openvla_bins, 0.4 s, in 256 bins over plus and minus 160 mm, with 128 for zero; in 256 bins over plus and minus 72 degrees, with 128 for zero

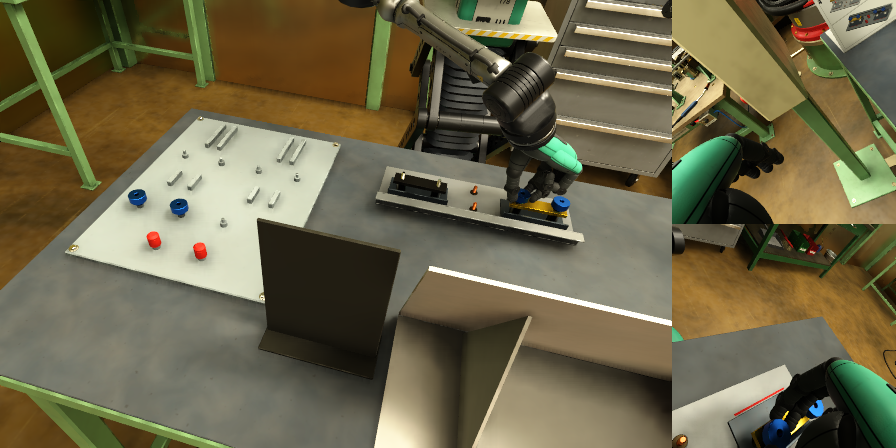R 297 -49 676, -6 72 69, 95 -17 26, 18, tips 15 29 124, 23 63 125, 6 62 124, -10 41 62, -21 39 56. L 794 -239 642, -6 72 69, 10 -68 72, 96, tips 15 12 123, 21 -106 124, 4 -106 125, -13 -107 122, -28 -104 102. Base. Camera 457, 6 -72 -69

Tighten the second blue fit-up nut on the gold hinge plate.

128 128 128 124 176 174 8 128 128 128 128 127 128 128 127 128 128 128 126 128 129 126 128 128 128 128 128 128 255 128 128 128 128 128 128 128 128 128 128 128 128 128 128 128 128 128 128
